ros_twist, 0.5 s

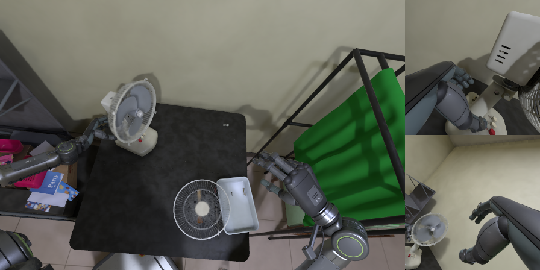R 650 56 534, 0 78 -63, 0 63 78, 75, tips 18 9 148, 28 102 149, 8 102 149, -12 47 79, -26 46 71. L 453 656 132, 82 -30 -49, -34 -94 1, 89, tips 18 -2 148, 25 -109 149, 5 -109 149, -15 -110 145, -32 -107 130. Camera 347 78 1097, 38 27 -88, 75 -65 12

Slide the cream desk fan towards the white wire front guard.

right_twist: {linear: {x: 0.000, y: 0.000, z: 0.000}, angular: {x: 0.00, y: 0.00, z: 0.00}}
right_gripper: {position: 0.075}
right_thumb: {thumb_x: 0.000, thumb_y: 0.000, thumb_z: 0.000}
right_index: {index_x: 0.000, index_y: 0.000, index_z: 0.000}
right_middle: {middle_x: 0.000, middle_y: 0.000, middle_z: 0.000}
right_ring: {ring_x: 0.000, ring_y: 0.000, ring_z: 0.000}
right_little: {little_x: 0.000, little_y: 0.000, little_z: 0.000}
left_twist: {linear: {x: 0.084, y: -0.030, z: -0.027}, angular: {x: 0.02, y: 0.00, z: 0.00}}
left_gripper: {position: 0.070}
left_thumb: {thumb_x: 0.000, thumb_y: -0.026, thumb_z: 0.000}
left_index: {index_x: 0.000, index_y: 0.016, index_z: 0.000}
left_middle: {middle_x: 0.000, middle_y: 0.009, middle_z: 0.000}
left_ring: {ring_x: 0.000, ring_y: 0.012, ring_z: 0.000}
left_little: {little_x: 0.000, little_y: 0.002, little_z: 0.000}
